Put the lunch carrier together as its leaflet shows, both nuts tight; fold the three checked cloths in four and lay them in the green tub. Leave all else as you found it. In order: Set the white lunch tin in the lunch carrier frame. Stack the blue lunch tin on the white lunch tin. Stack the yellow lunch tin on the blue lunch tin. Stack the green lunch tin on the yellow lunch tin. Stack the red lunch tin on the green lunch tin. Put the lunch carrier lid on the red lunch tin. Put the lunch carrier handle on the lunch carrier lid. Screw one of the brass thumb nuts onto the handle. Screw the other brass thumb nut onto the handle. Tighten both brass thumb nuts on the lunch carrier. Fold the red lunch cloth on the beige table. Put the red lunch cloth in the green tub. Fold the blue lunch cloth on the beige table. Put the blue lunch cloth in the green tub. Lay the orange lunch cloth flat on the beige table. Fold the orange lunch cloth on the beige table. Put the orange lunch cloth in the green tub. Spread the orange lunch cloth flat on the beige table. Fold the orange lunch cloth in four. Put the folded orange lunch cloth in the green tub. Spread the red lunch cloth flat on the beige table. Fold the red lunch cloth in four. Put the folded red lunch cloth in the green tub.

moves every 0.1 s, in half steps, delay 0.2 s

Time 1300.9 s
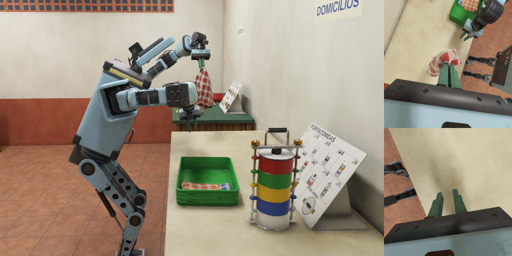C514 R498599648517596520598482500025e483538560 L511524710510587451402500481003e453510782

B501504500
hold
hold
hold
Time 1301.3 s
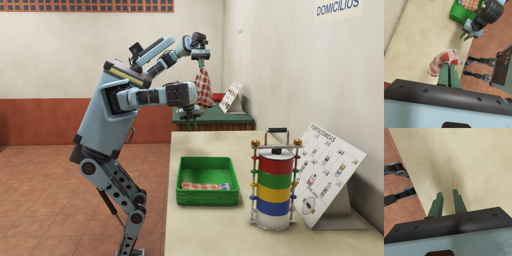C514 R499599650517596520598482500025e483538562 L511524712509587451402500481003e453510784

hold
hold
hold
hold
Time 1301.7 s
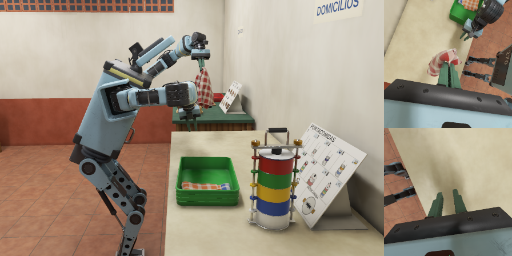C514 R498599649517596520598482500025e483538562 L511524712510587451402500481003e453510784

hold
hold
hold
hold
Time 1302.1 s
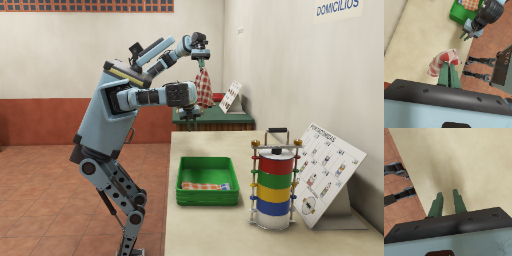C514 R498599649517596520598482500025e483538562 L511524712509587451402500481003e453510784

hold
hold
hold
hold
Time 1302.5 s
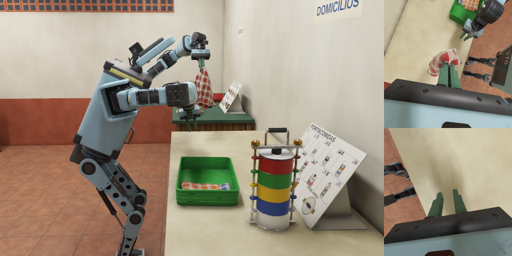C514 R498599649517596520598482500025e483538562 L511524712509587451402500481003e453510784

hold
hold
hold
hold
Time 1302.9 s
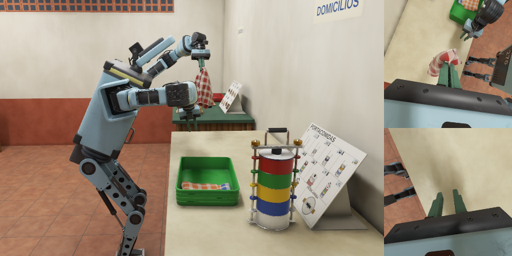C514 R498599649517596520598482500025e483538562 L511524712509587451402500481003e453510784

hold
R502500500502500500500 L500500498500504498500
R502498500506498503509 L498500498500508496500
R504494500512496503500 L499500494503512494500
R508492501516496504500 L499500492503518492500
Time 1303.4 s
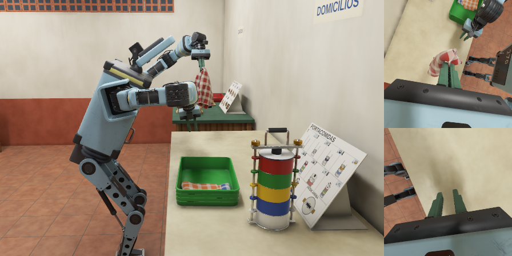C514 R499599649517596522599483500029e482538561 L511524711509587451401501484003e453510784

R510492501520494506500 L497500488503524490500
R510492503522492506500 L497500488503528488500
R510490503523492506500 L497500488505528486500
R510488501523492506500 L499500488505528486500
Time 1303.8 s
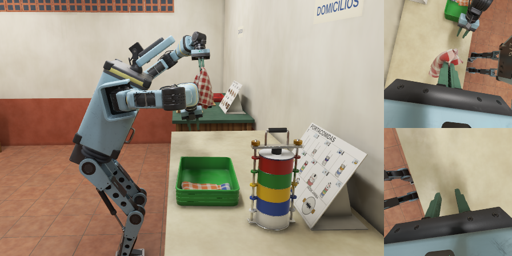C514 R500597650512593536599487503034e478542555 L510524709507587452400509501003e455511782

R510488501522492506500 L497500488503528488500e509498489
R512490501522492506500 L497500488503528488500e509498489
R512490501523494508500 L497500488503528488500e507498489
R510488501523494508500 L497500488503530488500
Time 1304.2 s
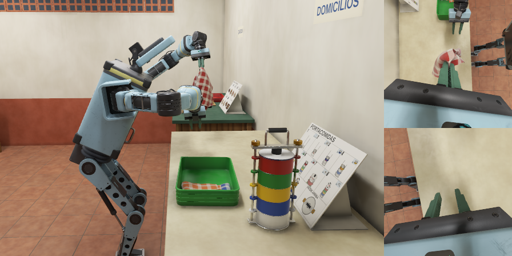C514 R502595650505587550599490507034e475545551 L510524707506588453403517520003e457511780

R510488501523492506500 L497498488505530486500
R510488503523492506500 L499498488505528486500
R512488505523492506500 L497500488503528488500
R513488507523492506500e496514498 L497500488503528488500
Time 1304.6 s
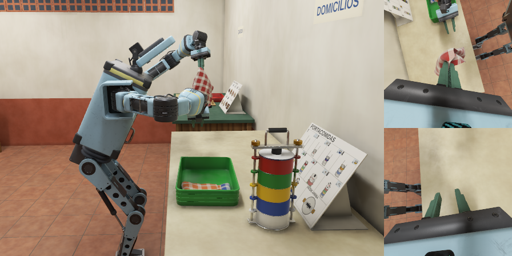C514 R505592650497575566599495511034e471551547 L509524704504589455414526544003e459511777

R515486510523494506500 L499500490503528486500
R515488512521494508500 L497502488503528486500
R515488514521492508500 L497502488505528488500
R515486514523492506500 L499500488505528488500
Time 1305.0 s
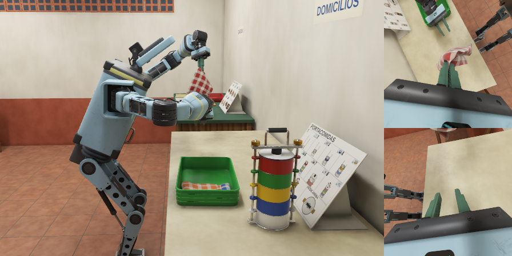C514 R508590652489563577599498516034e471555547 L509524701503590457428532561003e462512775

R515486514523492506500 L499500488503528486500e505496488
R517486514523492506500 L497498488503530486500e503496490
R517486514523492506500 L497498488503530488500e505498488
R517486512523494506500 L497500488503528488500
